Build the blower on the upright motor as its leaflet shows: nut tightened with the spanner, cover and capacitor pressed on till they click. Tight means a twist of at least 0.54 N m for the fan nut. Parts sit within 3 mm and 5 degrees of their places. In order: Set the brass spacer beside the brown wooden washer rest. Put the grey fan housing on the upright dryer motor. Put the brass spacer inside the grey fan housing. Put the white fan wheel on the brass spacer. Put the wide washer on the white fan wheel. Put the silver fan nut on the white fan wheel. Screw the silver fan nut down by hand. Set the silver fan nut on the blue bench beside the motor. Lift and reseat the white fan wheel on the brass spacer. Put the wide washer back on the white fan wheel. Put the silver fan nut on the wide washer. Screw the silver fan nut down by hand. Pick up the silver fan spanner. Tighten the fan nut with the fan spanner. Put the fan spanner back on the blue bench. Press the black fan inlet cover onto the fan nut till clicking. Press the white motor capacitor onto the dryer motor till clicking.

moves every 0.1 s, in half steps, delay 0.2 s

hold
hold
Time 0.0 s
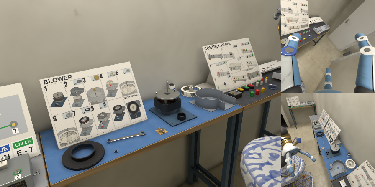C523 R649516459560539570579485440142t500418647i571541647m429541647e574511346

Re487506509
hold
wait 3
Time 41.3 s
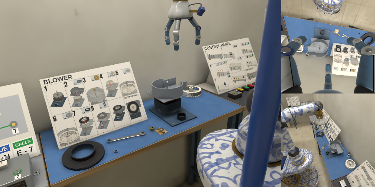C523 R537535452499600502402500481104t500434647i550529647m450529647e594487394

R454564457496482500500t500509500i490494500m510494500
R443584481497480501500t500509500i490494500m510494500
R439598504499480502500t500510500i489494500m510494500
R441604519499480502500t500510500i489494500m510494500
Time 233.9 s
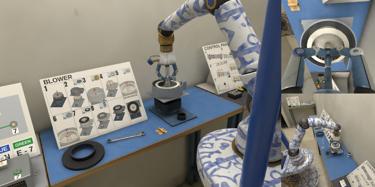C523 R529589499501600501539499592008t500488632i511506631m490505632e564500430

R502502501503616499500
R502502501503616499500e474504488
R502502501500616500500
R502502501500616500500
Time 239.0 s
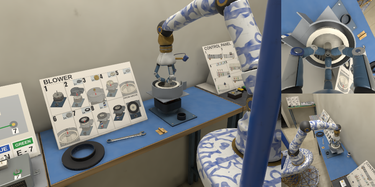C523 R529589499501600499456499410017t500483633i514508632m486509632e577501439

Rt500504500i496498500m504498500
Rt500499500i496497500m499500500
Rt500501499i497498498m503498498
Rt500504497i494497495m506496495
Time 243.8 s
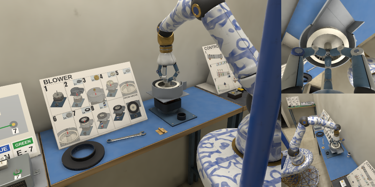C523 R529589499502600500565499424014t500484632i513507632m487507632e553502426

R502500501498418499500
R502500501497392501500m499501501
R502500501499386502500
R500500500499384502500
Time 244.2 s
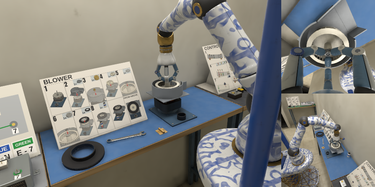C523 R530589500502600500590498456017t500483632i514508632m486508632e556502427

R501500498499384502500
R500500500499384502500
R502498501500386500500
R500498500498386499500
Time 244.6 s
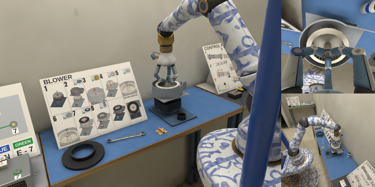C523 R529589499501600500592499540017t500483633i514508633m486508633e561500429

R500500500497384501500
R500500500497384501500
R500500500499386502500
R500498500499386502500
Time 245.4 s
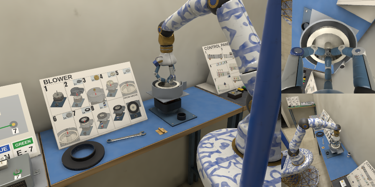C523 R529589500501600500445501583017t500483633i514508633m486508633e568500434

R500500500499384502500
R500500500500386500500
R500498500500386500500
R498498499497384501500
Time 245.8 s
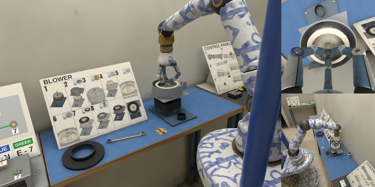C523 R529589500500600499401500511017t500483633i514508633m486508633e572500436

R498500499497384501500
R501500498499384502500
R501500498499386502500t500501500i499500500m501499500
R500500500500420500500t500505500i496498500m504497500
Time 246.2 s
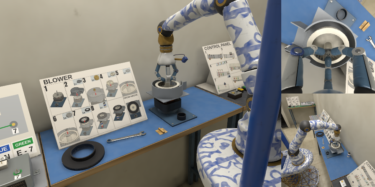C523 R529589499501600499428500431017t500483633i514508633m486508633e576501439

R500500500500466500500
Rt500505500i496497500m505498500
Rt500499500i496497500m501500500
Rt500501498i498499498m503499497
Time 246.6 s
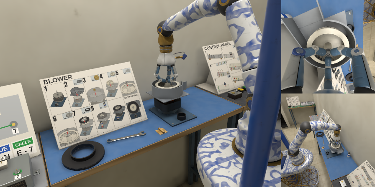C523 R529589499501600499467499405011t500487633i511507633m488506633e577502440

R500500500t500504497i495497496m506496495
Rt500505497i494497495m507496495
R500500500500502500500
R500500500500532500500
R500500500501576498500
R500500500501602498500t500504498i494497496
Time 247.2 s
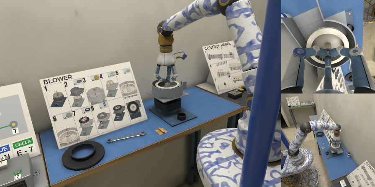C523 R529589499501600499464499407008t500488632i510506632m489506632e577501439

R500500500501610498500t500505497i493496495m507495495
R502500501503610499500i492496494m508495494
R502500501503608499500t500505497
R502500501500610500500
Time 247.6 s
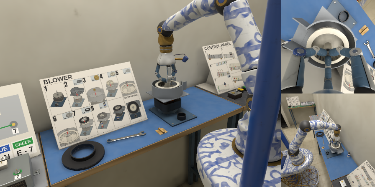C523 R529589499501600499410500457008t500488632i510506632m489506632e573501437

R502500501500610500500
R502500501501610498500
R502500501501608498500
R502500501502608501500
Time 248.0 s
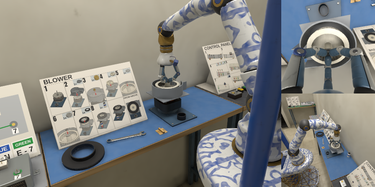C523 R529589499501600499412501547008t500488632i510506632m489506632e570500435

R502500501503610499500
R502500501501610498500
R502500501500608500500
R502500501500608500500
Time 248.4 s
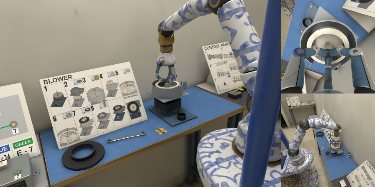C523 R529589499501600500474500597008t500488632i510506632m490506632e567500432

R502500501501608498500
R502500501503610499500
R502500501503610499500
R502500501501608498500
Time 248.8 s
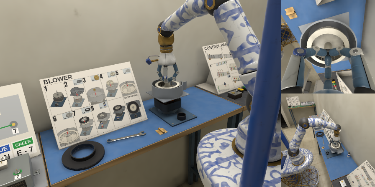C523 R529589500501600500544500590008t500488632i510506632m490505632e563500430

R502502501501608498500
R502502501503610499500
R500502500503608499500
R500502500500576500500
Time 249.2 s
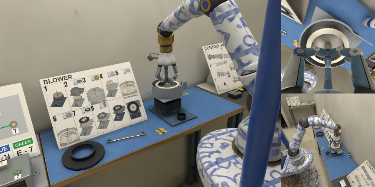C523 R529589500501600500596499528008t500487632i510505632m490505632e560501429

R500500500500532500500t500506496m507495495
R502502501
hold
Ri492497495m506494496
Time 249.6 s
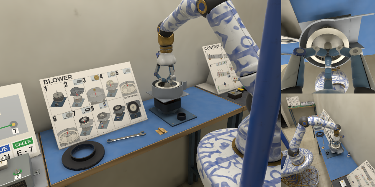C523 R529589499502600500599499484008t500487632i511505632m490506632e558501428

Rt500503498i496499498m503497498
Rt500499500i501500500m500501500
Ri501501500m499501500
Rt500498500i502501500m498501500
Rt500498500i502502500m498501500
R500500500t500496500i504502500m496502500
Rt500494500i505503500m495503500
Rt500496500i504503500
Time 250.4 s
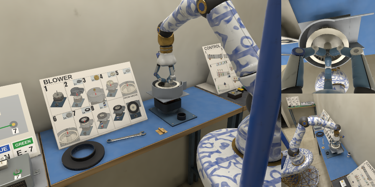C523 R530590500502600500599498484014t500484632i513506632m487508632e558501428

Ri502503501
hold
R500496500t500497500i503502500m497502500
R500490500t500499500i501501500m499500500
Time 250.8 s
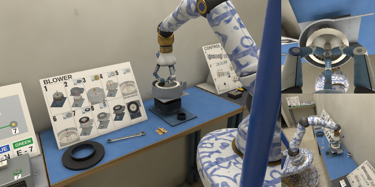C523 R530590500502600500599498484023t500480632i517509632m483510632e558501428

R500484500t500494500i506503500m495503500
R500484500t500495500m495503500
R500490500
hold
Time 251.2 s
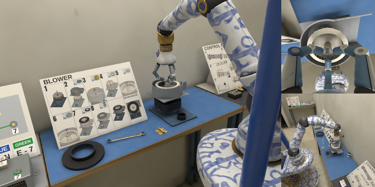C523 R529587500502600500599499484033t500475632i521512632m479512632e558501427

Ri501501500
hold
hold
R498490496500492500500
R493478489502480501500
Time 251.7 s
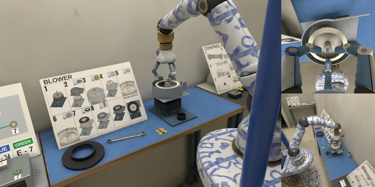C523 R529586499502600500599498485038t500473632i523514633m477514632e558501427

R481478474507460504500
R466486460513440506500
R462494452522424507500
R463502451527416510500
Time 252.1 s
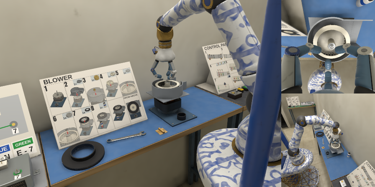C523 R525583495498600506599501513038t500473632i523514633m477514632e562497422

R464506452529414506500
R467508455533414504500
R467510458535414501500
R471510460534414498500
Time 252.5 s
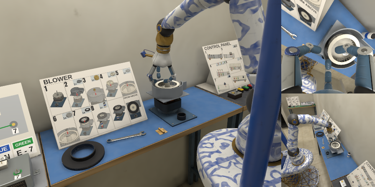C523 R517584485484596523571495570038t500473632i523514633m477514632e572491411

R471510463533414492500
R470512465534416488500
R470512465533416485500
R472514466532416480500
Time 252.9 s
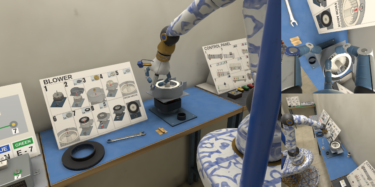C523 R510586477471590533514471594038t500473632i523514633m477514632e577489406

R474514467529416476500
R474516467528416475500
R473516469528416475500
R473516469528416475500
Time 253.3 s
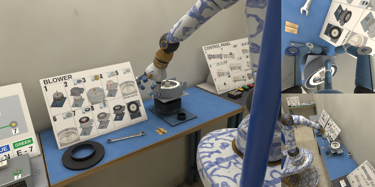C523 R503590468464588532445453568038t500473632i523514633m477514632e577488405

R473516469529416476500
R473518469530416474500
R473518469529416473500
R473520469526416474500
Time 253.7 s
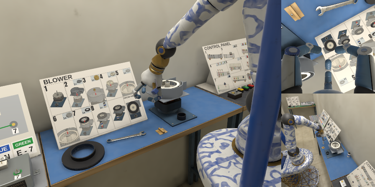C523 R497593461462588529410458509038t500473632i523514633m477514632e575489406

R473522469523416472500
R471522470520416468500
R470524469514416466500
R470526469510414466500e460520534
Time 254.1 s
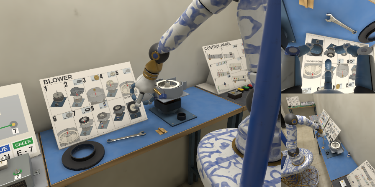C523 R491598454467592521417482447038t500473632i523514633m477514632e570491411

R471528470506414464500e455526538
R470532469503414464500e451532547
R470538472500412467500e447540554
R470546469496412469500e443548554
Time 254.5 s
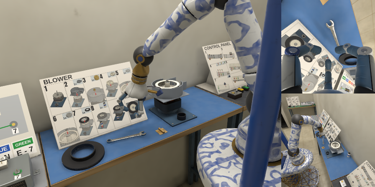C523 R485605447484598508466502406038t500473632i523514633m477514632e561496420

R475552472494418475500e446552549
R479554480495428482500e454550540
R489548488496450491500
R496538495499472497500
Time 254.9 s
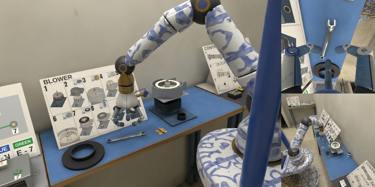C523 R480617442499600500523500403038t500473632i523514633m477514632e549507430

R501522498500488500500
R500508500
R500502500
hold
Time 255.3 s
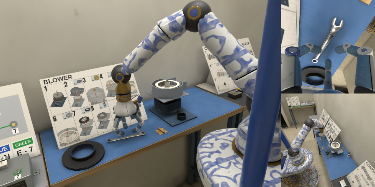C523 R480621441500600500531500405038t500473632i523514633m477514632e546511432

hold
R502508501
R501522503
R500530504
R500532504
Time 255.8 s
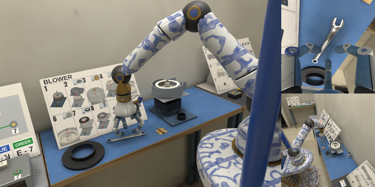C523 R480622441500600500531500405038t500473632i523514633m477514632e545512433

R502530501
R502524501
R500514500
hold
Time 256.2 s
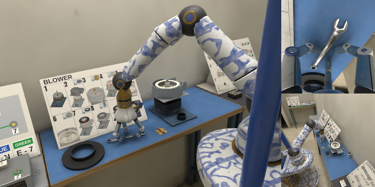C523 R480629442500600499531500405038t500473632i523514633m477514632e543515435

hold
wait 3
R500502500
R500504500
R500504500
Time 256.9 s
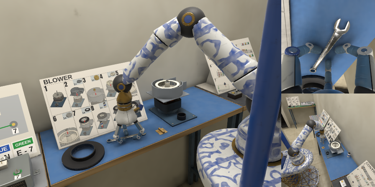C523 R480630442500600500531500405038t500473632i523514632m477514632e543515435

hold
Rm500500501
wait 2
R500504500t500504501i497498501m503498501
Rt500505501m504497501
Ri496498500
Rt500503500i496497500m504497500
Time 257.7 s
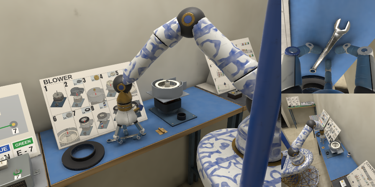C523 R480630442499600500531500405035t500475632i522513632m478513632e542515435

Rt500503500i496497500m504497500
R503504499i496498500m504498500
Rt500498500i496498500m504498500
Ri496498500m504498500
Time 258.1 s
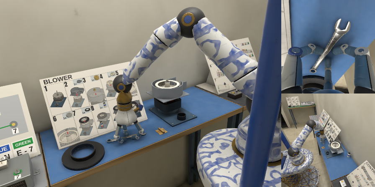C523 R480631442499600500531500405023t500480632i517510632m483509632e542515435

Ri496498501m504498501
Ri496498501m504498501
Ri496498501m504498501
Ri496498500m504498500
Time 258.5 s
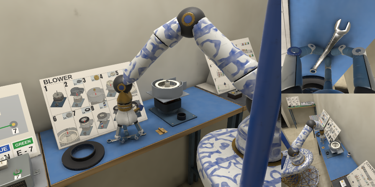C523 R480631442499600500531500405018t500477632i513507632m488507632e543515435

Ri496498500m504498500
Ri496498500m504498500
Ri496498501m504498501
Ri496498501m504498501
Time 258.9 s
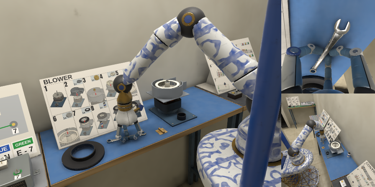C523 R480631442499600500531500405012t500477632i508505632m492505632e543515435

R499504502i496497500m504498500
Rt500504499i498499498m502499498
Rt500507498i495497496m505497496
R499504502
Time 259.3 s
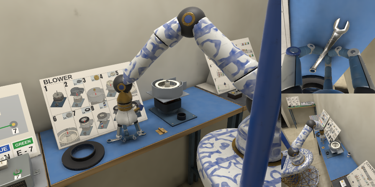C523 R480630442499600500531500405010t500477632i507504633m494504633e543515435

hold
hold
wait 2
R500490500
R500476500
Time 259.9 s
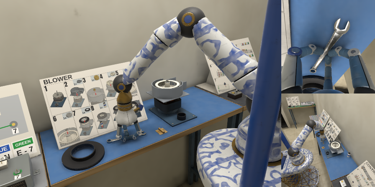C523 R480630442499600500531500405008t500479632i507504633m494504633e543515435

R502462501
R504452505500502500500
R509446513
R513440520500502500500
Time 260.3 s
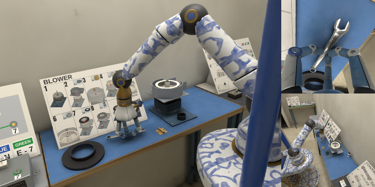C523 R480623443499600500530500405008t500480632i507504633m493504633e546512433

R518436532498504499500
R522434540498504499500
R528434549500504500500
R533436554500506500500
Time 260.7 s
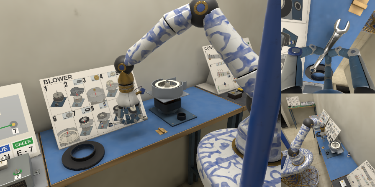C523 R484609449499600499528500404008t500480632i507504633m493504633e553506433

R534440559498506499500
R533442561499506497500
R534446562501506498500
R538448564500506500500
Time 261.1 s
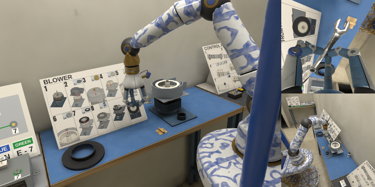C523 R492594463499600499523500403008t500480632i507504633m493504633e561502433

R539452565500506500500
R538456567501506498500
R538464567501504498500
R539472565500504500500
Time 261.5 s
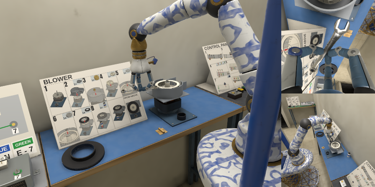C523 R500584478499600500519500402008t500480632i507504633m493504633e567501434

R535482560500504500500
R529492551
R522510537501502498500
R514524523
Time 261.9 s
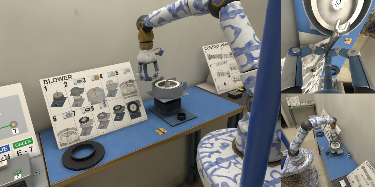C523 R507581490499600499517500401008t500480632i507504633m493504633e569503439

R507528511
R502526504
R501514498
R499504497
